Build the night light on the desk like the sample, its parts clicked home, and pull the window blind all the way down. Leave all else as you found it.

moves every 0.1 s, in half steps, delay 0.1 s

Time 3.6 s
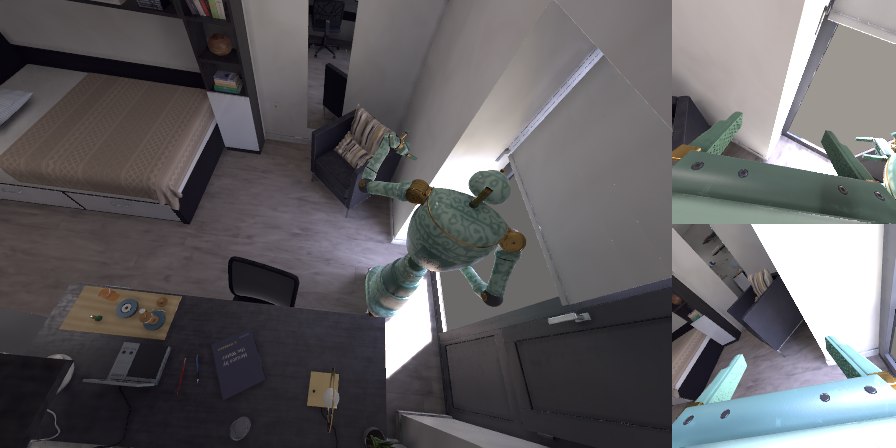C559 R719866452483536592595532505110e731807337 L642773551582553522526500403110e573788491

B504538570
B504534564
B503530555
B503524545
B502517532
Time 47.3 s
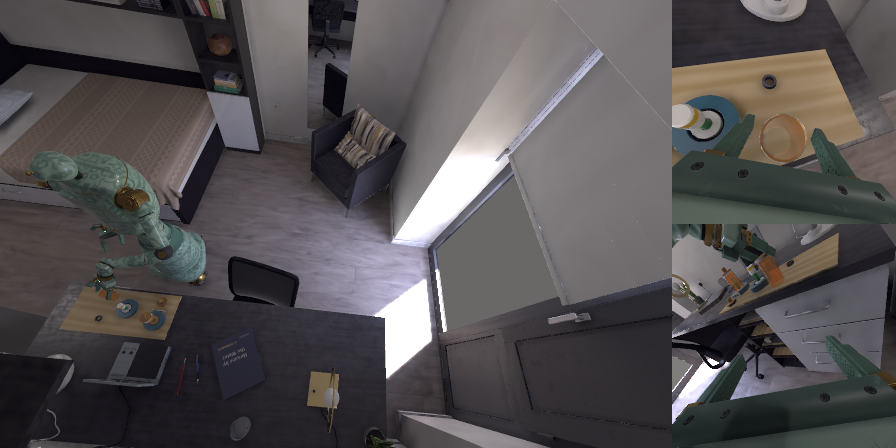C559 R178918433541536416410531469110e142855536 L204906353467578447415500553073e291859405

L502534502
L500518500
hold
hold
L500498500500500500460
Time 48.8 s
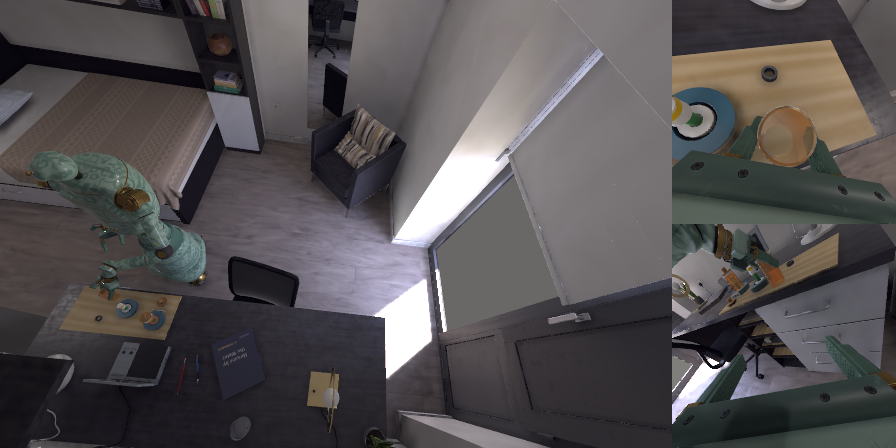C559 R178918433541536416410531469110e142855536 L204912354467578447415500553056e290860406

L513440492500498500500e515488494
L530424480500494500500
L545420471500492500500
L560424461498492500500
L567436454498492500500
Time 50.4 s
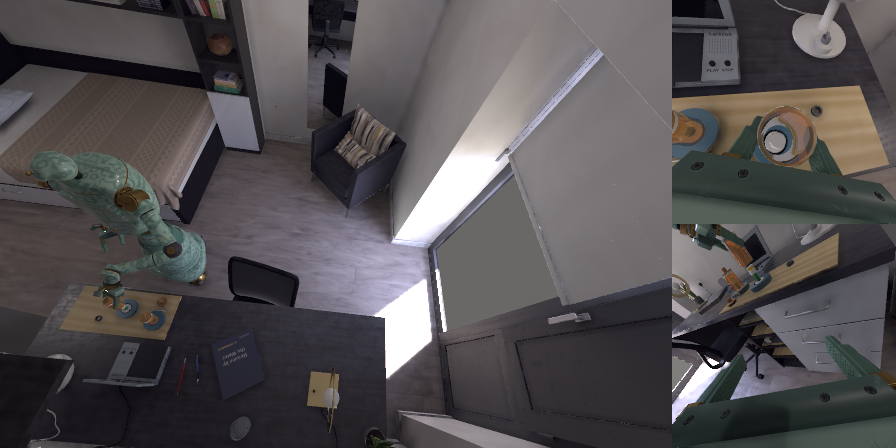C559 R178918433541536416410531469110e142855536 L231889336474577442409500541056e308845403

L498552500
L500552500500500500500
L500546500
L500536500
L500522502
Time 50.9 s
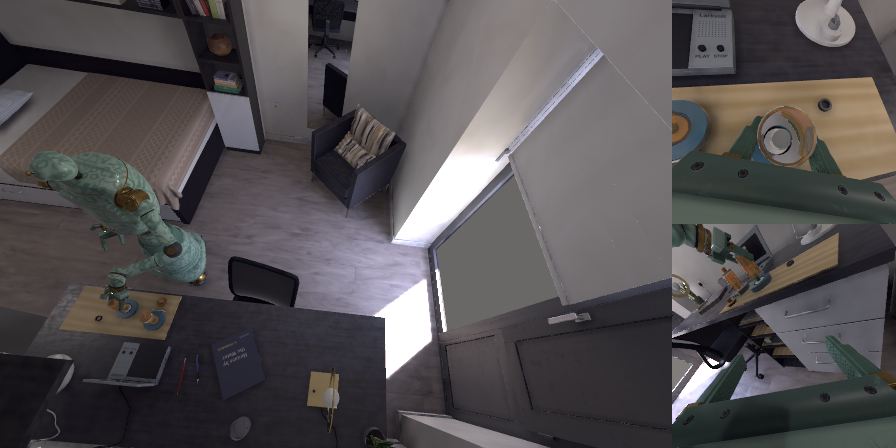C559 R178918433541536416410531469110e142855536 L231902336474578443409500541056e306850405

L500508502
hold
L500500500
hold
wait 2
L500504500
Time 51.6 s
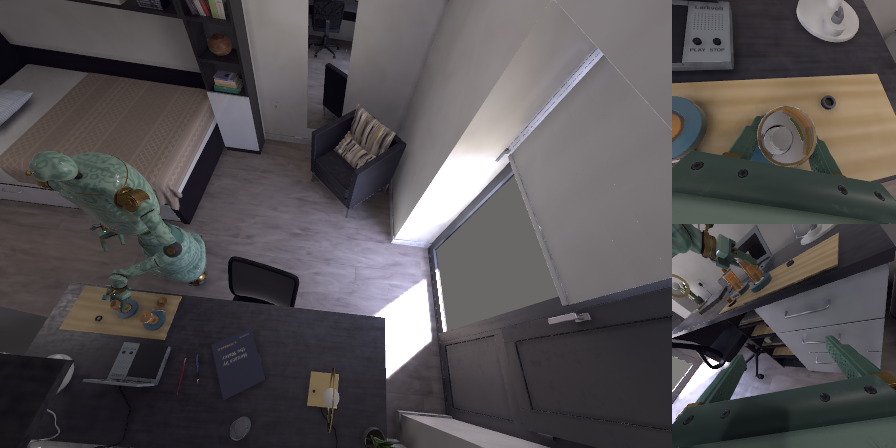C559 R178918433541536416410531469110e142855536 L231905336474578442409500541056e305851406

L500508500
L500510500
L500510502
L500510502
L500496500
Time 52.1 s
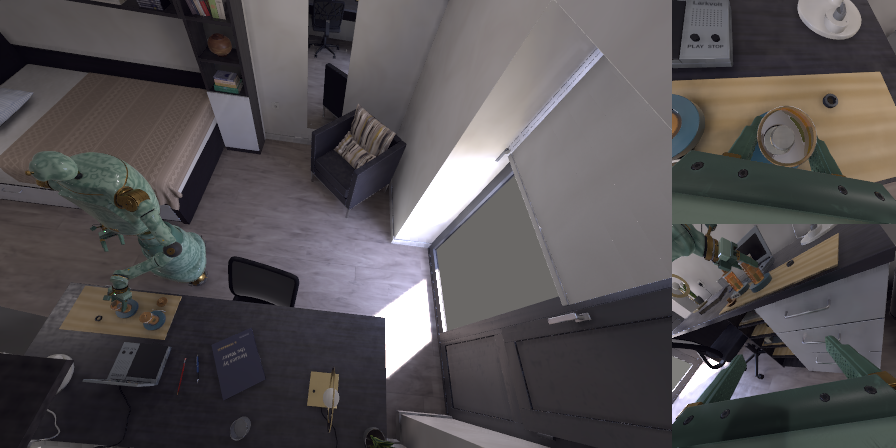C559 R178918433541536416410531469110e142855536 L231907336474578443409500541056e305851406

hold
hold
L500500500
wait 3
L500498502
L500500502
L500504502
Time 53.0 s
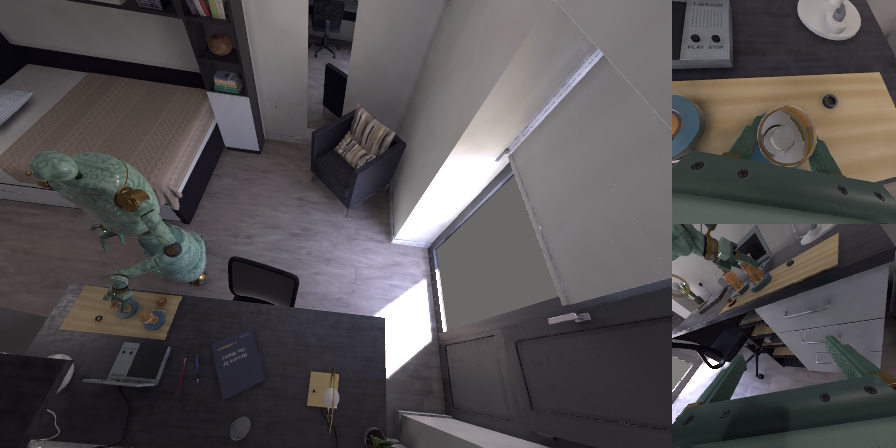C559 R178918433541536416410531469110e142855536 L231907336474578442409500541056e305851406

L500510502
L500510500
L500510500
L500510502
L500500500
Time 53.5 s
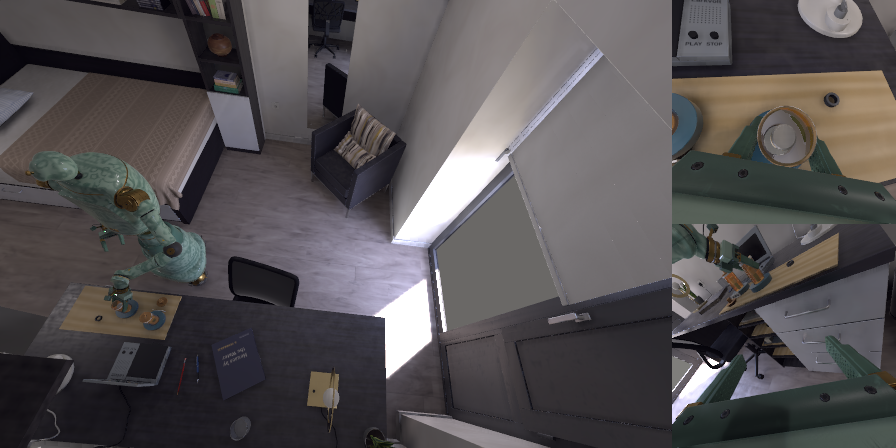C559 R178918433541536416410531469110e142855536 L231908336474578442409500541056e305852406

hold
hold
hold
hold
hold
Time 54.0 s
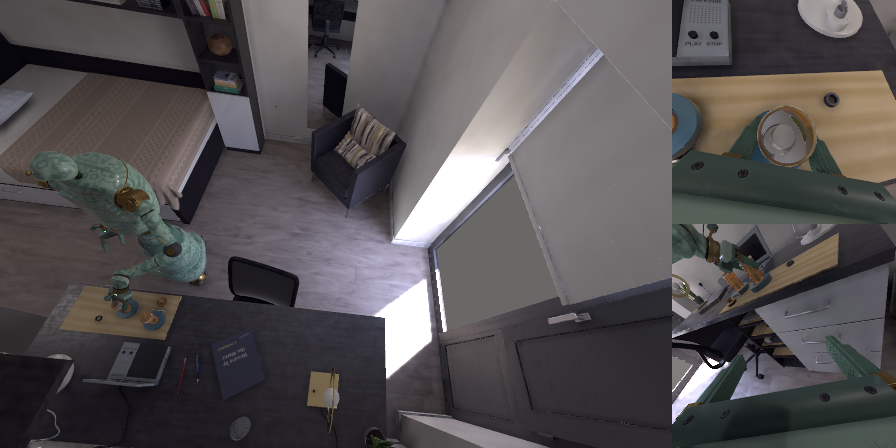C559 R178918433541536416410531469110e142855536 L231908336474578442409500541056e305852406

L500500502500500500521
hold
hold
hold
L502490500
L502466500500498500500
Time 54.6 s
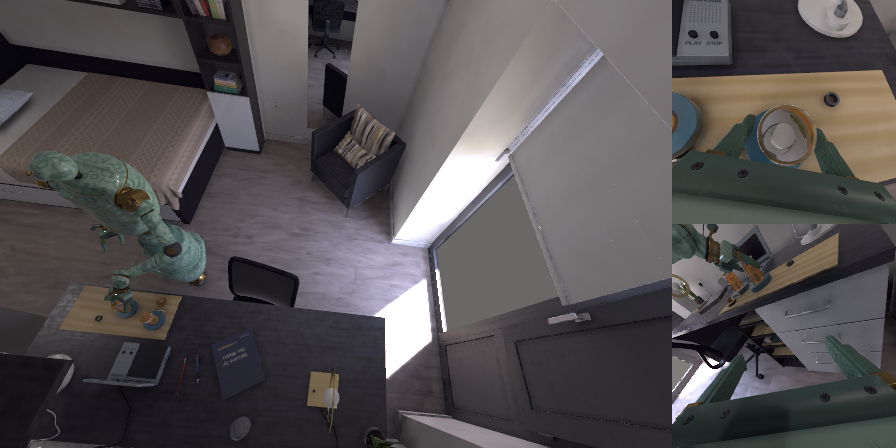C559 R178918433541536416410531469110e142855536 L231909336474578443409500541077e305852406

L506440501500496500500
L513420505500494500500
L525412507500490500497
L544418511502484500500
L562438515502478500492
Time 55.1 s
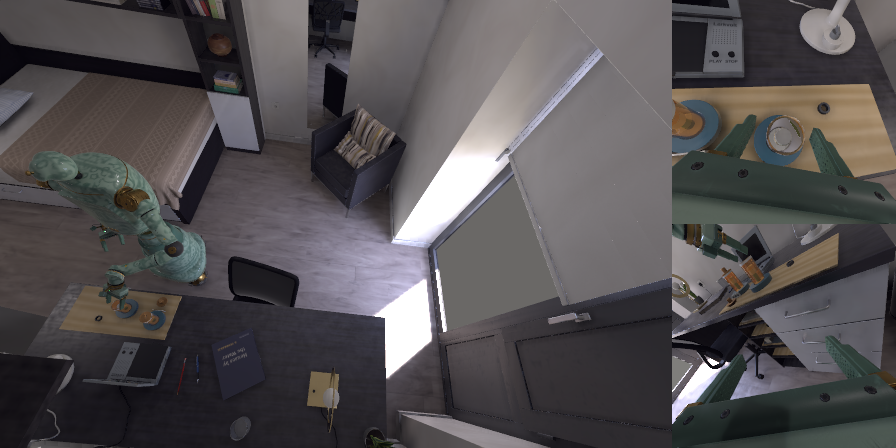C559 R178918433541536416410531469110e142855536 L234892337477577441407500536074e310846405

L581474521502476500500
L589510524502474500494
L589536524502474500500
L583552523502476500493
L577562521502478498500
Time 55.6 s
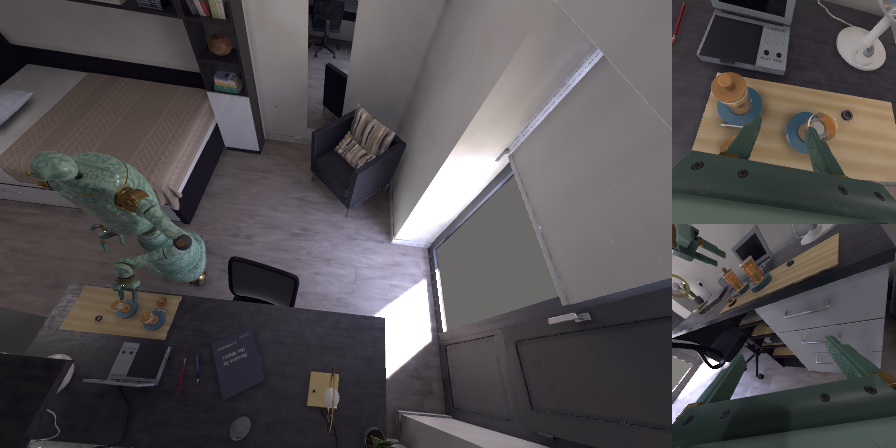C559 R178918433541536416410531469110e142855536 L256888342490578439401499515060e323837412

L573568520500478498500
L569572518500478500500
L560568517502480500500
L544554513502482500500
L525538507500486500500
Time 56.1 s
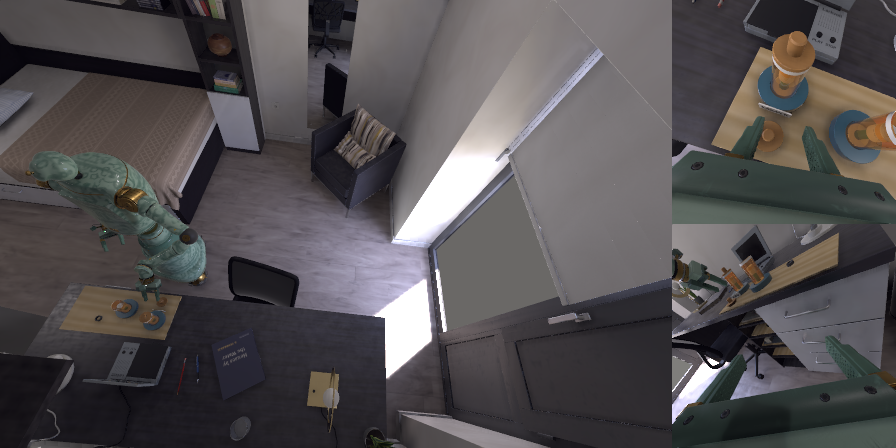C559 R178918433541536416410531469110e142855536 L275906348503579439400500494053e328837420

L510520503
L504508502
hold
hold
L498500500
hold
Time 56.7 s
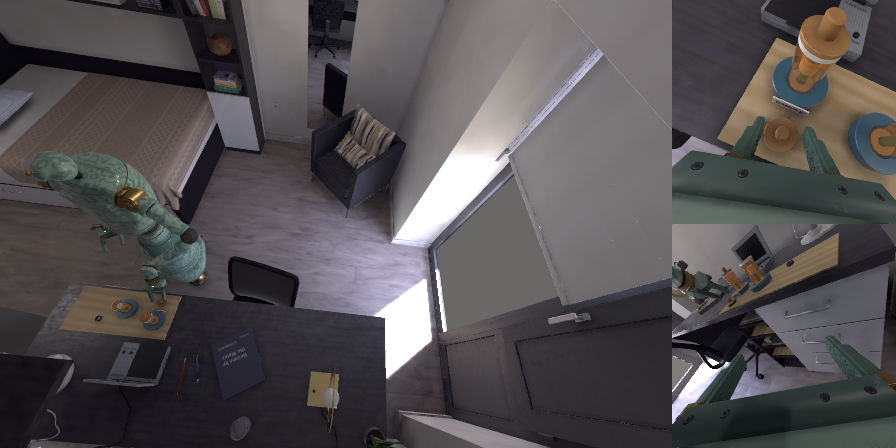C559 R178918433541536416410531469110e142855536 L278911349507579439401500488053e328839422

L500504500
L500522500
L498536500500498500484
L498536500
L498528500500500500500
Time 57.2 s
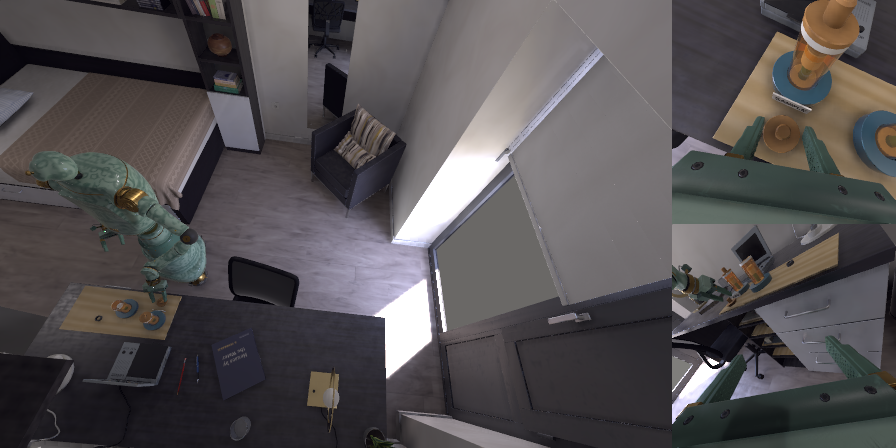C559 R178918433541536416410531469110e142855536 L278916349507579439401500488053e326841422

L500512502
L500502502
hold
L500500500500500500462
hold
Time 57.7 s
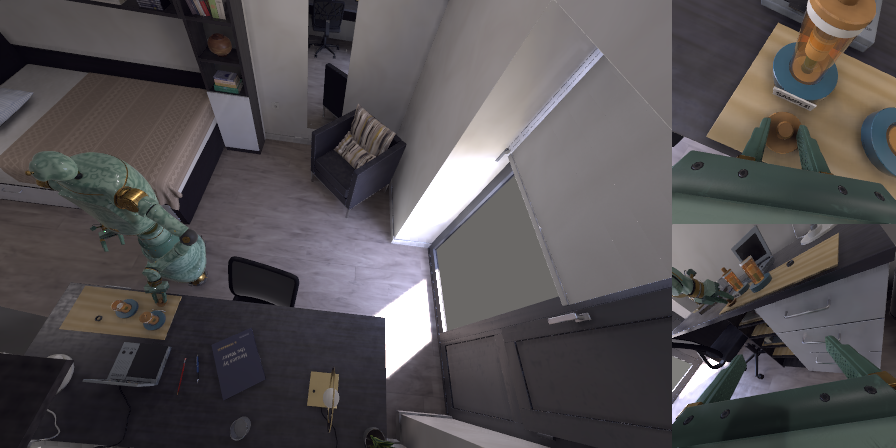C559 R178918433541536416410531469110e142855536 L278920349507579439401500488037e325843422

hold
hold
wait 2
L494468499500502500500
L486434498500504500500
L467416492500506500500
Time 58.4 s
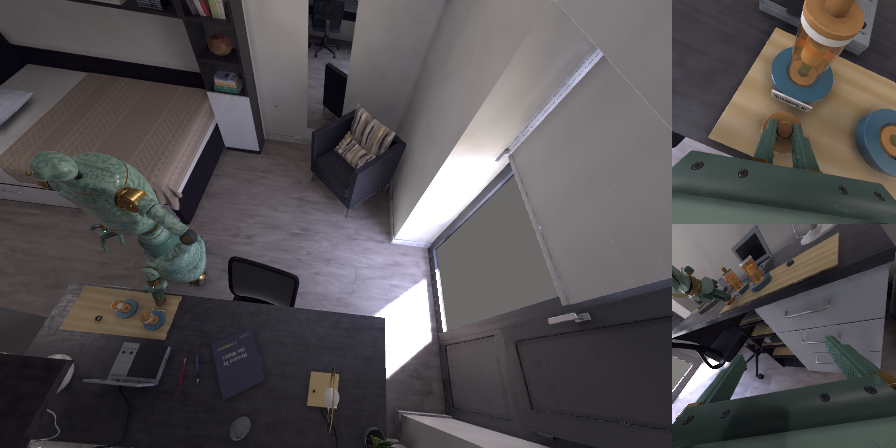C559 R178918433541536416410531469110e142855536 L277915349507579439401500489020e325842422

L446412488500508500500
L429418482500508500500
L415428480500510500500
L407440479500512500500
L403452477500512500500
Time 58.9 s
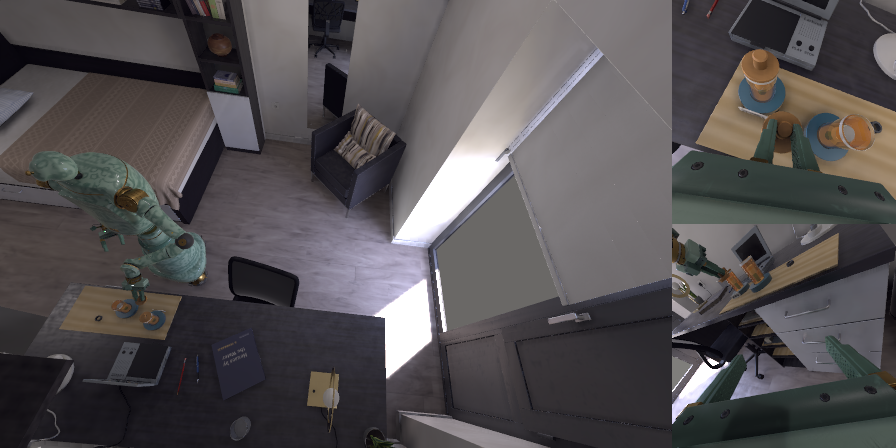C559 R178918433541536416410531469110e142855536 L259894344502579439400500497020e322841415

L397466476500510500500e420544455
L399480475500512500500e417540459
L419500481498510500500
L448516490498508500500
L475516495
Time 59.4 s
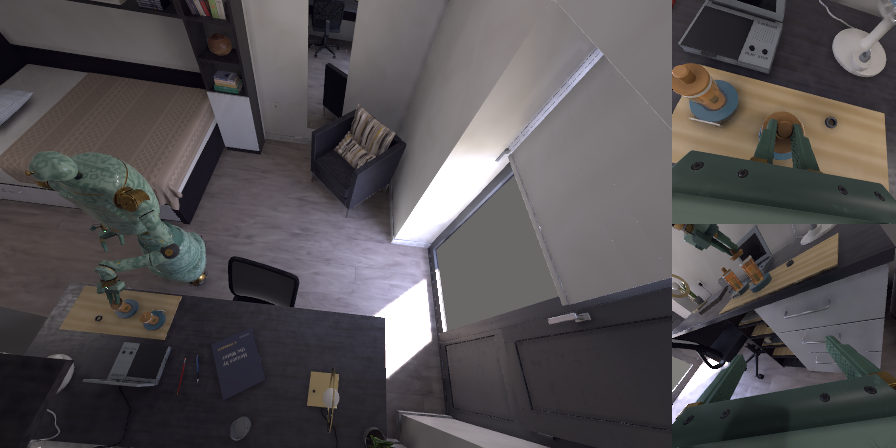C559 R178918433541536416410531469110e142855536 L236888339497579439400500506020e302851404

L494508499
L500504502
hold
hold
hold
L500502500
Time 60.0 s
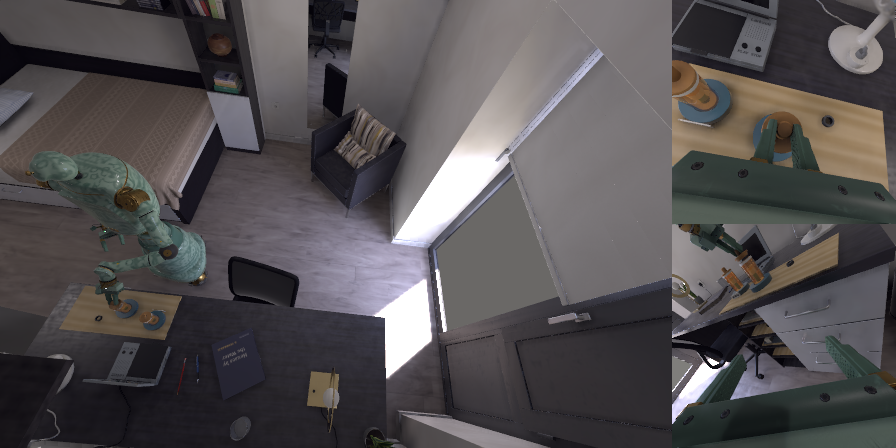C559 R178918433541536416410531469110e142855536 L233891338495579439400500508020e300852403

L500506500
L500510502
L500510502
L500510500
L500510500
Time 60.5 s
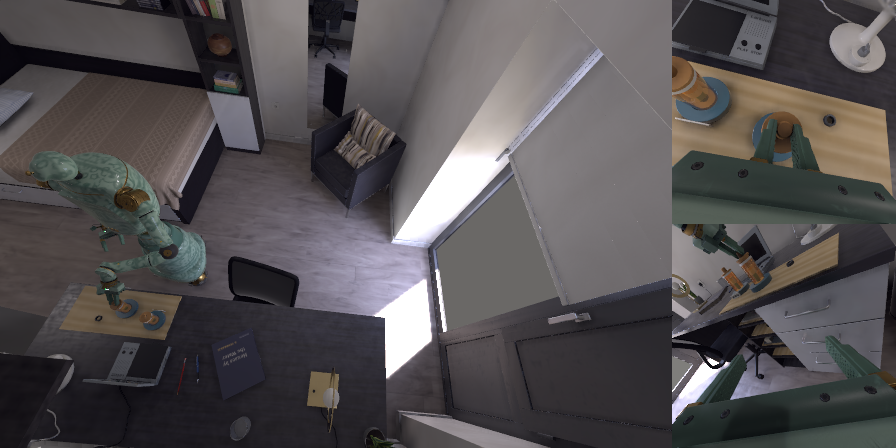C559 R178918433541536416410531469110e142855536 L233893338495579439400500508020e300853404

L500510500
L500510500
L500514502
L500518502
L500522502
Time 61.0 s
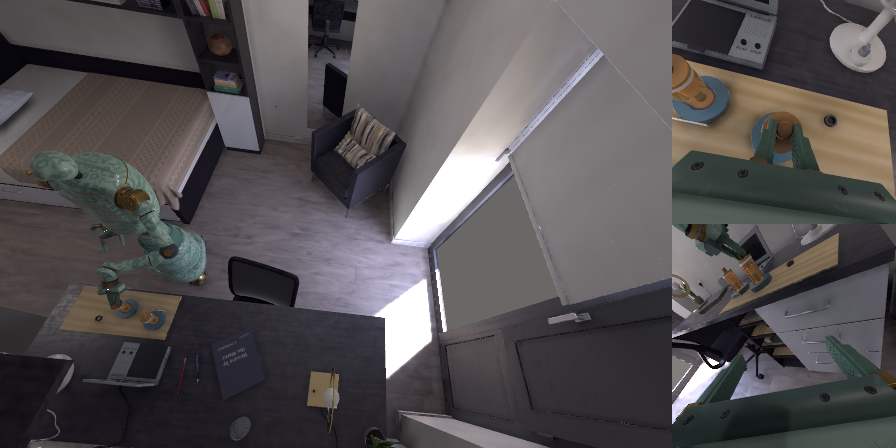C559 R178918433541536416410531469110e142855536 L233894338495578438400500508020e300853404

L502524502
L500500500502500500500
hold
hold
hold
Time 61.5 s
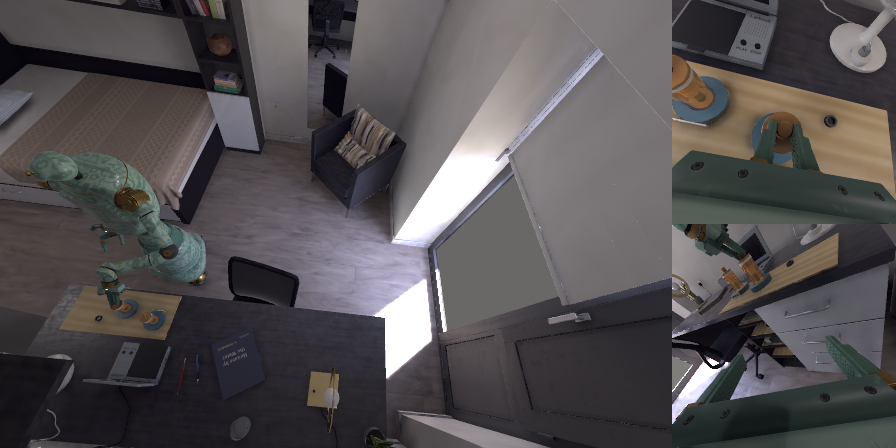C559 R178918433541536416410531469110e142855536 L232894338495578438400500508020e300853404

hold
hold
L502490502504502502535
L502480502
L500482500500500500500
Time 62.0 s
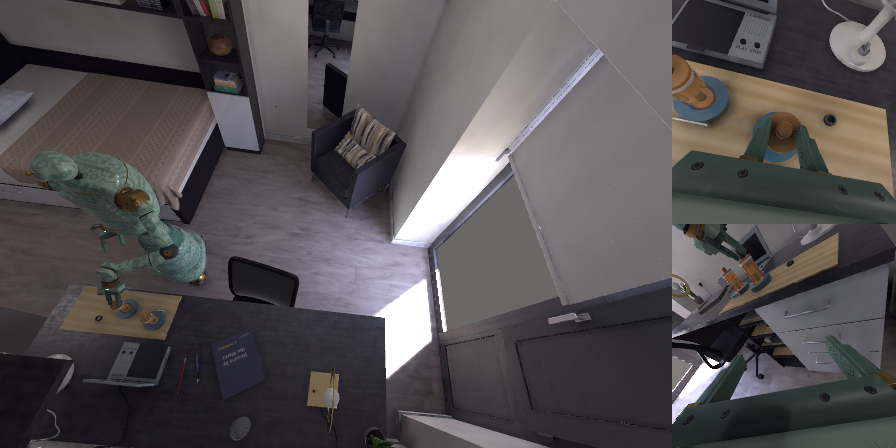C559 R178918433541536416410531469110e142855536 L233893338494579439400500508050e300853404

hold
hold
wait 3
R500498500 L500498500
R500492500e500494500 L500492500e500490500
R500484500e500486502 L500482500e500478500
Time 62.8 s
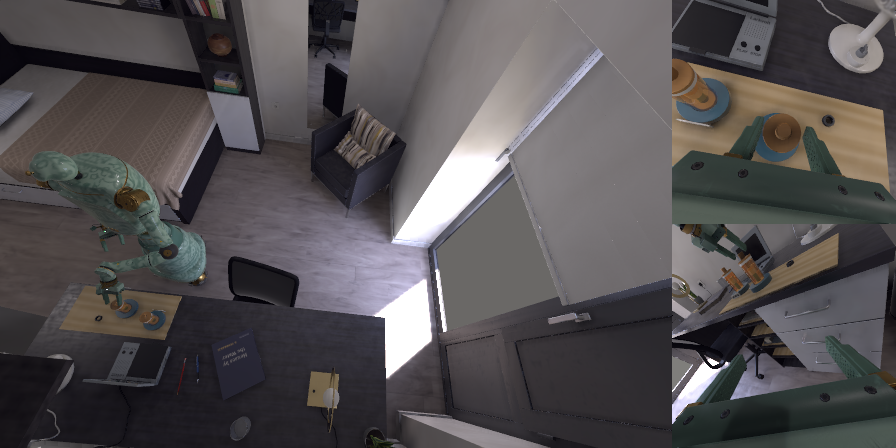C559 R178918433541536416410531469110e142855536 L233892338495579439400500508055e300852403

R500476500e500478502 L500474502e500468500
R500468500e498472502 L500468502e500462502
R500460500e496466502 L500460500e500454502
R500454500e494462505 L500454502e500452500
R500448502e487460506 L500448502e500452498
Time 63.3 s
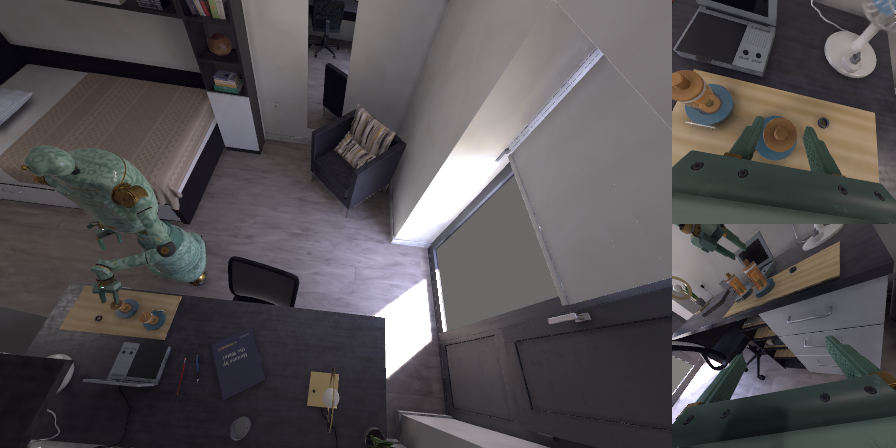C559 R178910433541536416410531469110e142849537 L233883338495579439400500508055e300843403

R500450502e486460504 L500450500e500452500
R500456500e494462503 L500454500e500454500
R500460500e498464500 L500460500e498456502
R500462500e498464500 L500464500e498456502
R500460500e498464500 L500460502e498456502
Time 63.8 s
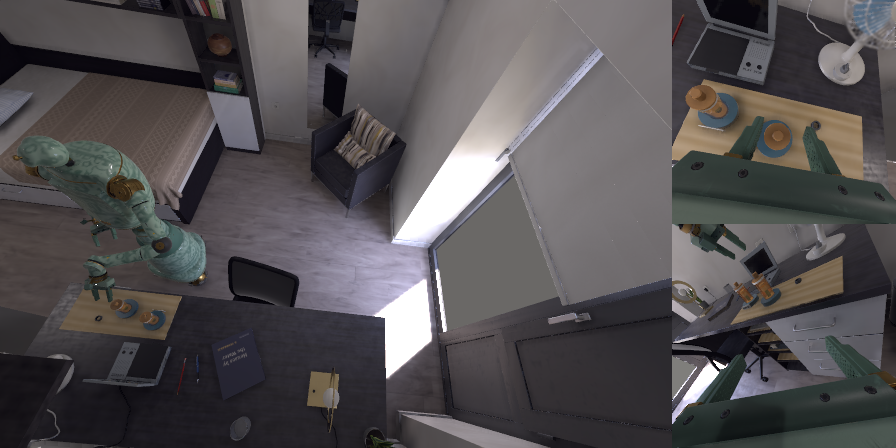C559 R178898433541536416410531469110e139838538 L233871338495579439400500508055e300830403

R500458500e496462500 L500456500e500456502
R500460500e498462500 L500460500e498456502
R500458500e498462500 L500460500e498454502
R500456500e496460500 L500458500e500454500
R500460500e498462500 L500458500e500456500
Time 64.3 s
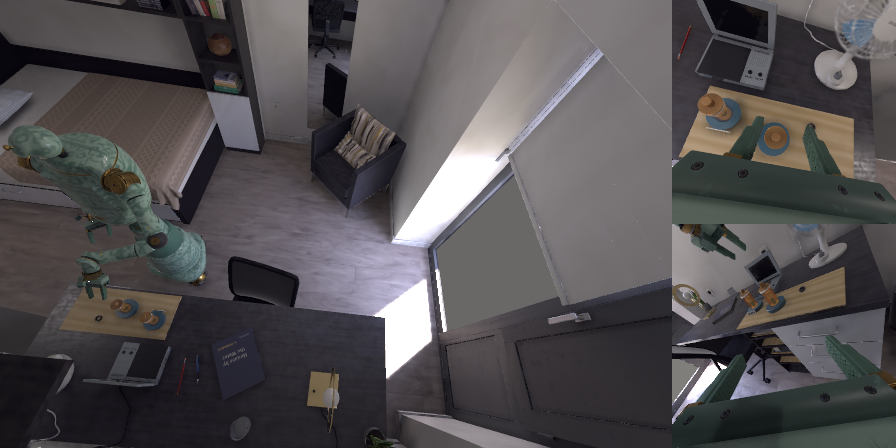C559 R178887433541536416410531469110e138827538 L233861338495579439400500508055e300818404

R500462500e500462500 L500460502e500458502
R500458502e498460500 L500458502e500456502
R500456502e496458500 L500456500e500454500
R500458500e500460500 L500458500e498454500
R500460500e500460500 L500460500e500456500
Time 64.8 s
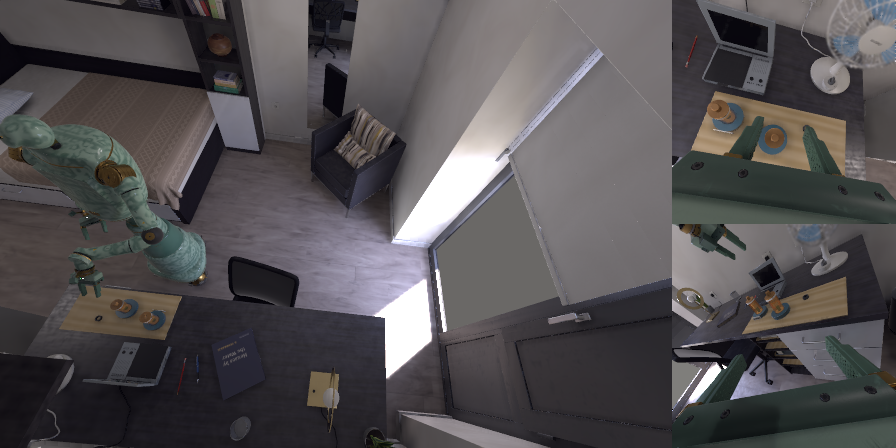C559 R178875433541536416410531469110e137816538 L233848338495579439400500508055e300805404

R500458500e498460500 L500458500e500456500
R500456500e496458500 L500456500e500456500
R500458500e498458500 L500458500e500456500
R500458502e498460500 L500458500e500456500
R500458500e500460502 L500458500e500458500
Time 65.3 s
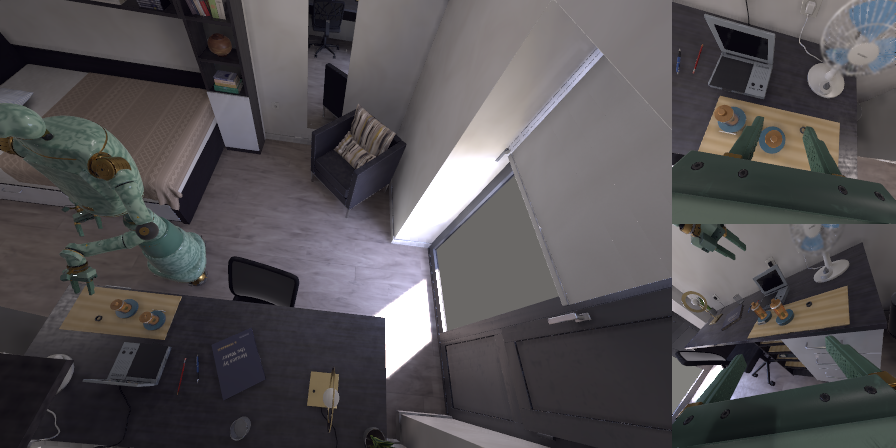C559 R178863433541536416410531469110e137805538 L233836338495579439400500508055e300793404

R500460500e500460500 L500460502e500458500
R500458500e500460500 L500460502e500456500
R500460500e500460500 L500460500e500456498
R500460500e502460500 L500460500e500458498
R500462500e504460502 L500460500e500458500
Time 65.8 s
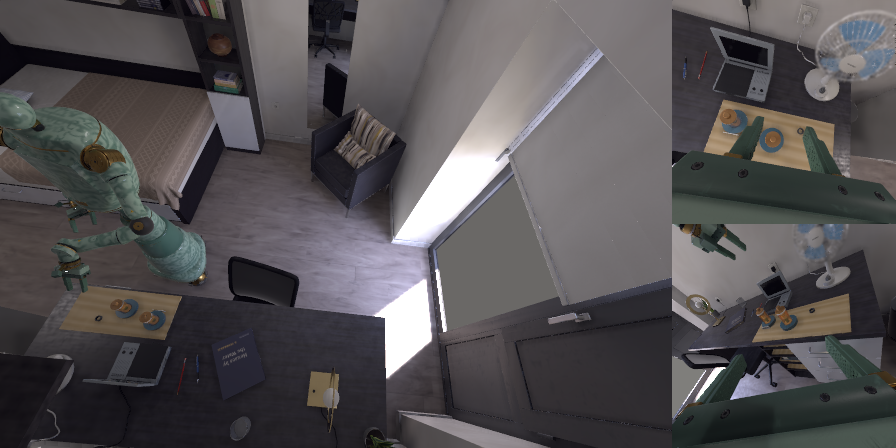C559 R178852433541536416410531469110e137794538 L233825338495579439400500508055e300781404

R500466500e508462501 L500466500e498460500
R500472500e512466499 L500474500e498464500
R500482500e508478499 L500482500e500476500
R500490500e502490500 Le500488500
hold
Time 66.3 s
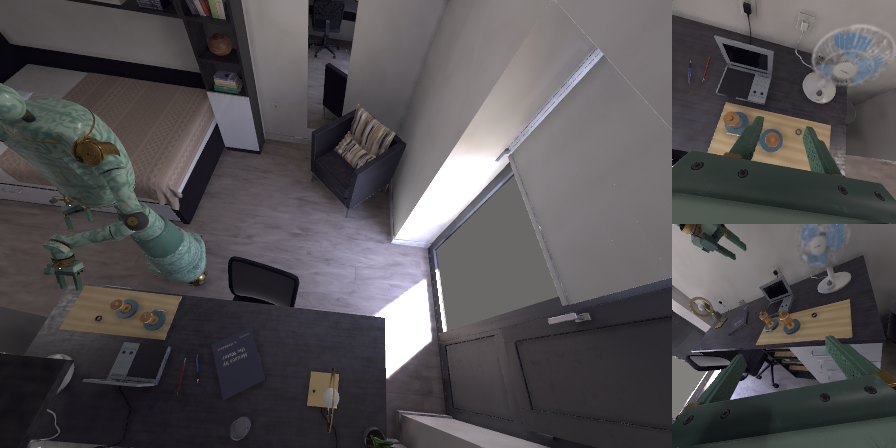C559 R178844433541536416410531469110e139785538 L233817338495579439400500508055e300771404

L500496500
hold
hold
hold
B500501501
B499504503
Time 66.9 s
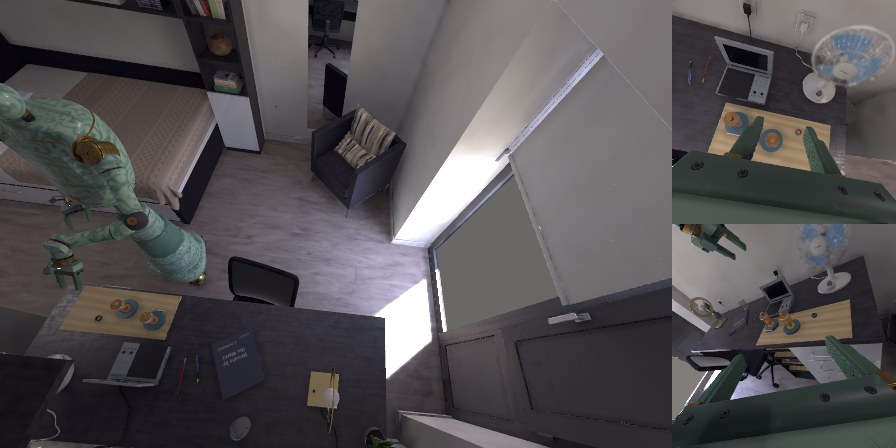C559 R178843433541536416410531469110e139785538 L233817338495579439400500508055e300771404

B497507505
B495511508
B494515512
B492519514
B491523516
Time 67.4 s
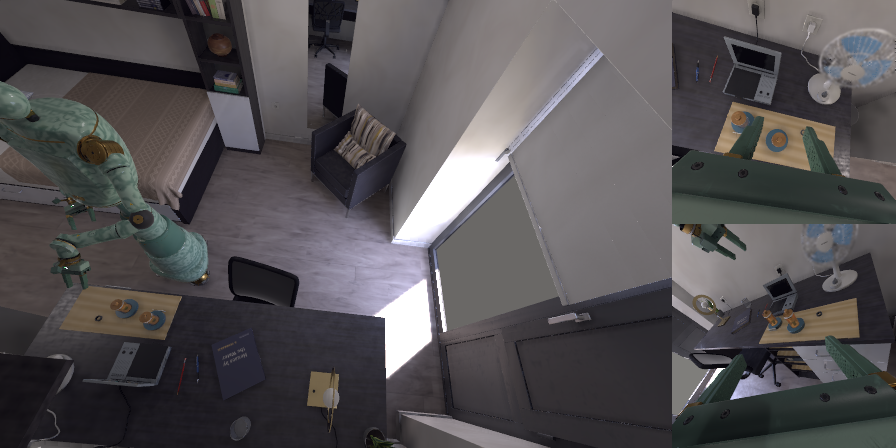C559 R183843433543536417411532467110e142785537 L239817339496579439400500506055e307771407

B490525519
B488528522
B487531524
B487533525
B485536526
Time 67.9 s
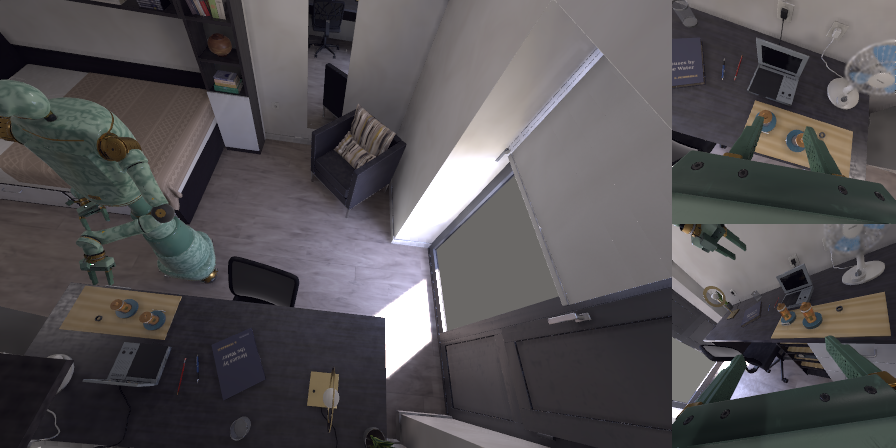C559 R201843433549536421414532461110e154785534 L264817344500579439400500499055e328771417

B484538528
B484538529
B484539530
B483541530
B483541531
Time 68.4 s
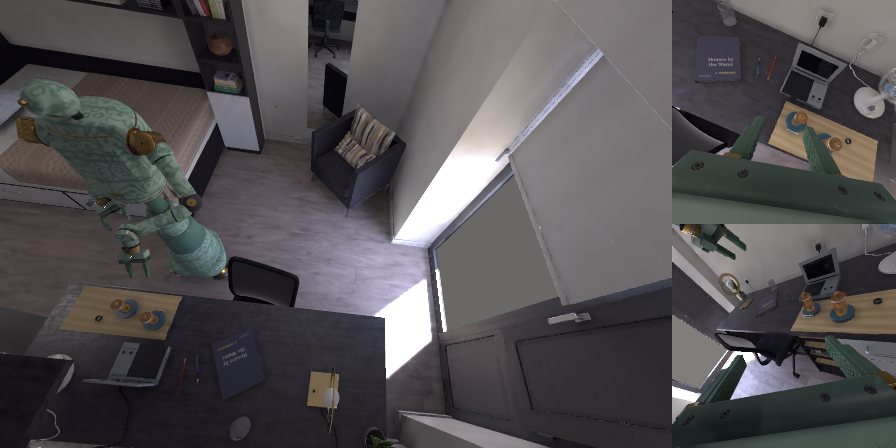C559 R228843437557536426418531452110e170785532 L300817354507579439401500489055e355771434

B483540531
B483540531
R498500502 B484539529
B484538528
B485537527
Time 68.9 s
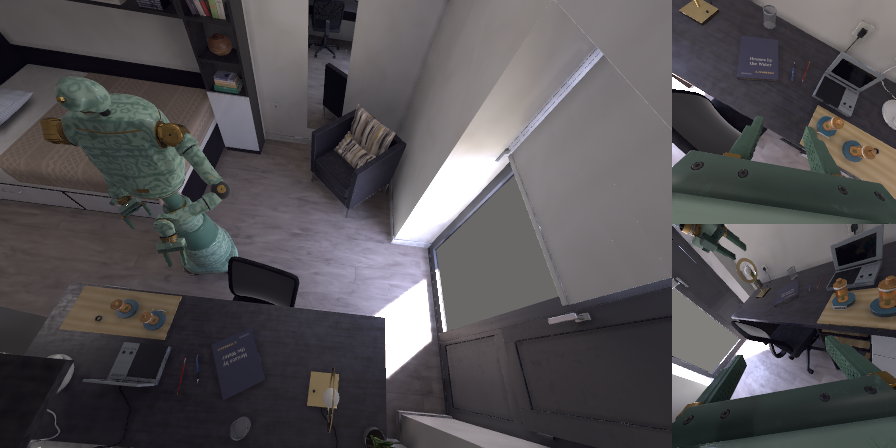C559 R259843444566536434425531442110e188784531 L341817372515579440403500476055e383771456

B486535526
B487532524
B487529522
B489526520
B491523518
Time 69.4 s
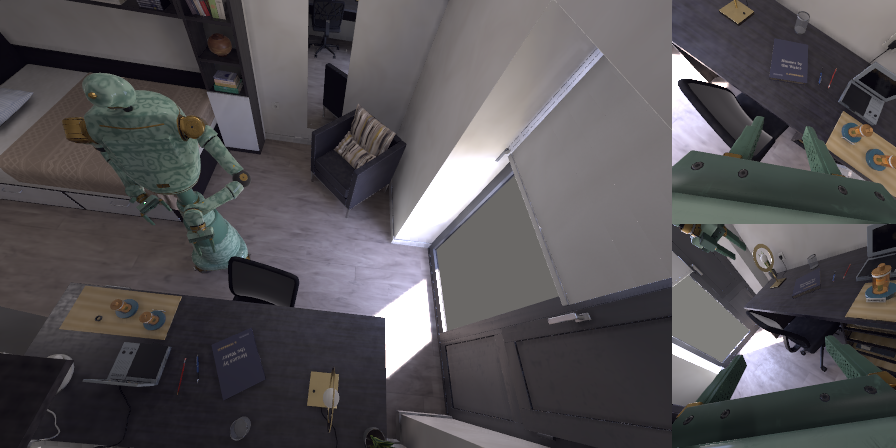C559 R282843452572536441431531435110e203784532 L371817388520579442406500467055e405771476

B492520515
B493517512
B495513510
B496509507
B498505504
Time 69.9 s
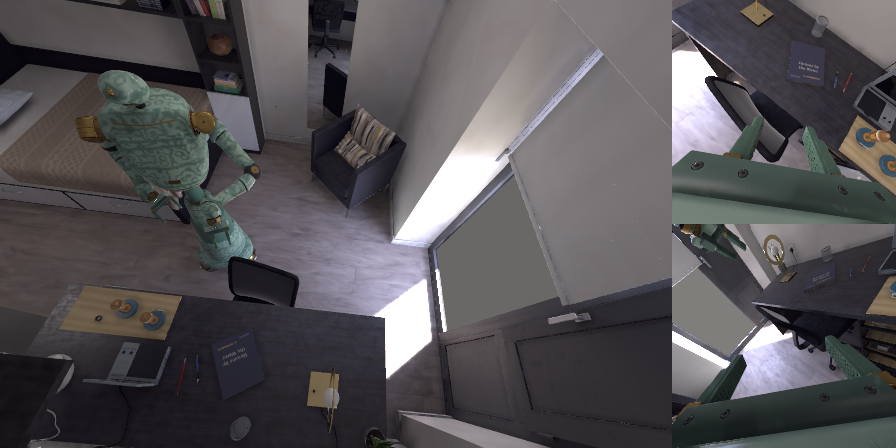C559 R293843458575536445434531432110e211784533 L386817398523579443408500462055e416771488

B500503502
B502506505
B504513511
B506522517
B508529523
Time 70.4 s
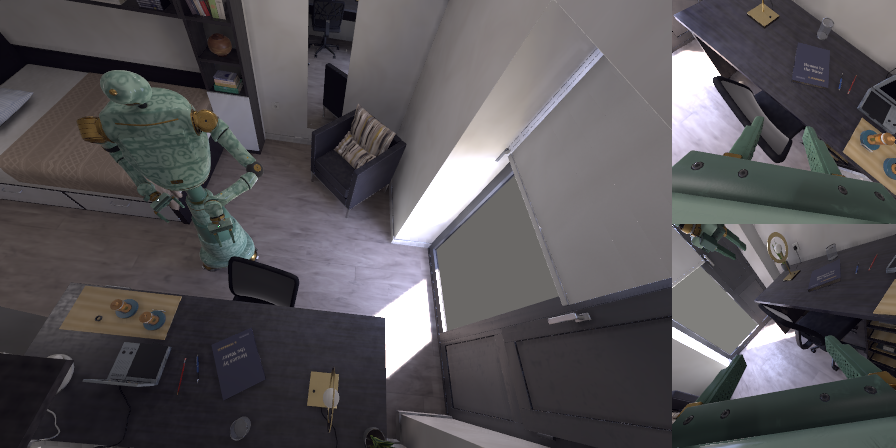C559 R298844458577536447436532430110e215784532 L392816401525579444409500459055e420771492

B510536529
B511542534
B512548539
B513551542
L502500504 B514555544
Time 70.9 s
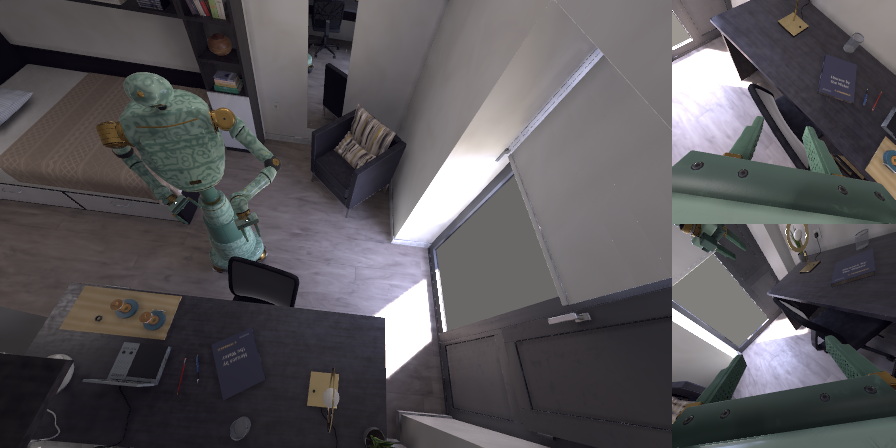C559 R327844458582536456445532423110e234784522 L427817412531579447414500449055e443771506

B514557546
B515559547
B515557546
B514557546
B513554544
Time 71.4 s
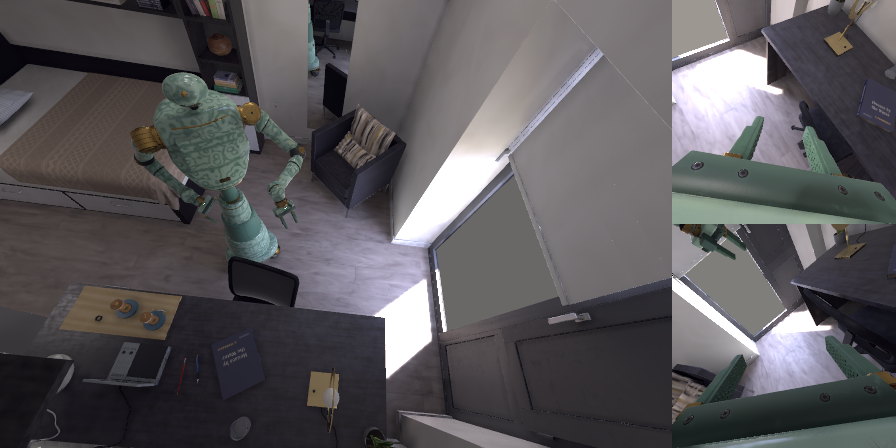C559 R369843465589536471459531414110e266784511 L475817437540579453424500435055e475771532

B513549540
B512545536
B510539532
B509533527
B507526521
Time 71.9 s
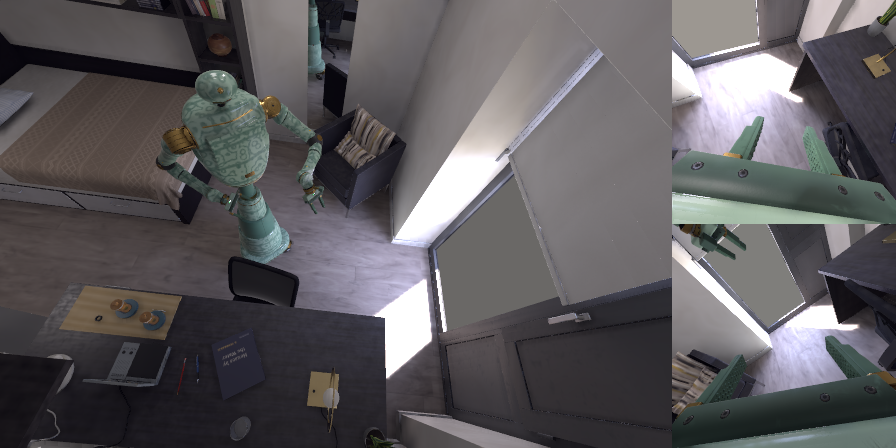C559 R403843476592536484472531409110e294784506 L512817465546579460435499424055e497771558

B505519515
B503510509
B502504504
B503501502
B506502505
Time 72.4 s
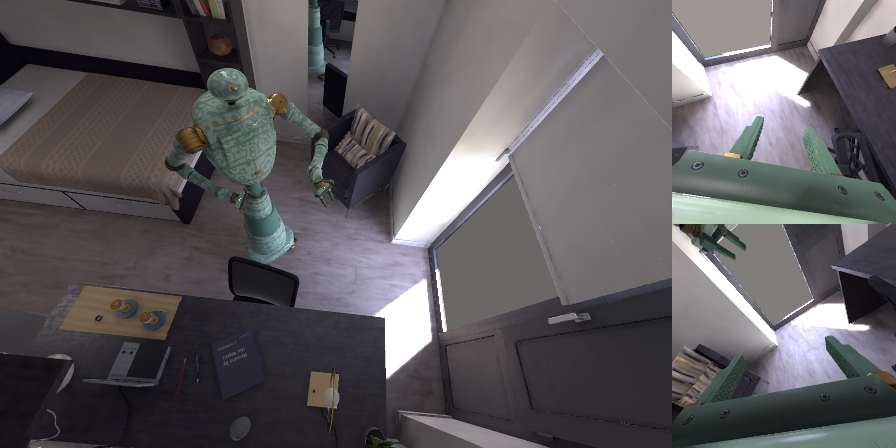C559 R414843481593536489477531408110e304784505 L523817475548579462439499421055e504771567

B510504509
B514507513
B517509517
B520510520
B523511522
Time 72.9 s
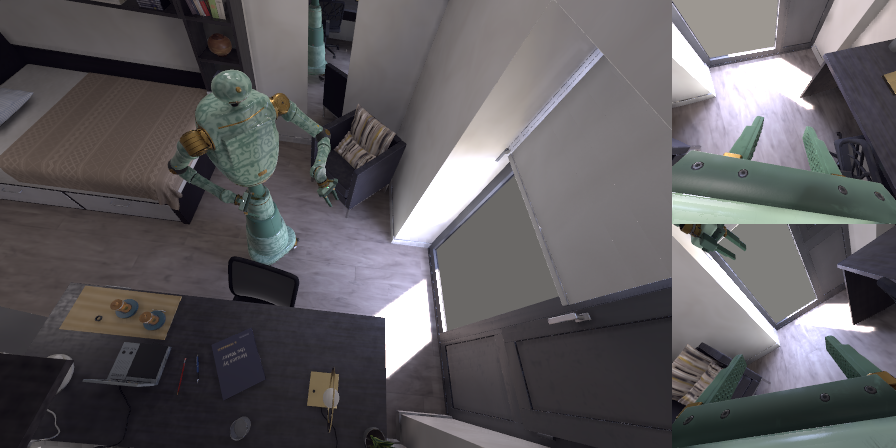C559 R422843479593536493481531407110e311784499 L531817478550579464442500419055e509771569

B526512524
B528514527
B530515529
B532516531
B534517533
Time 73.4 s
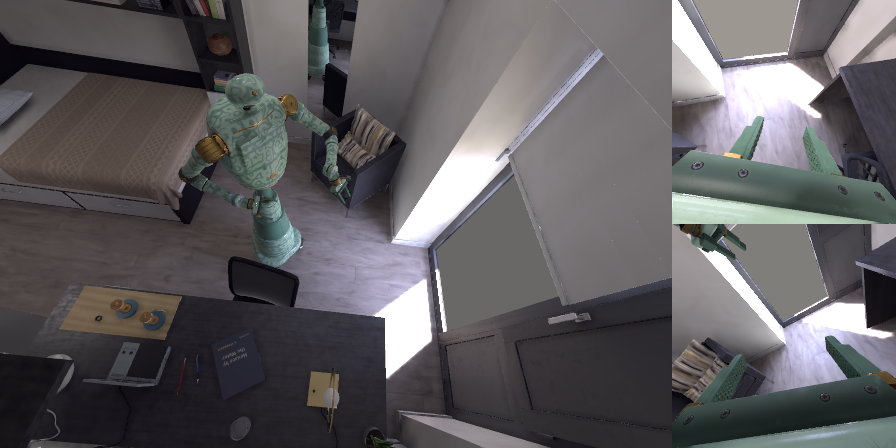C559 R442843477593536502490531406110e330784486 L551817486553579469450500413055e520771575

B535517533
B536517534
B536518534
B535518534
B535517534
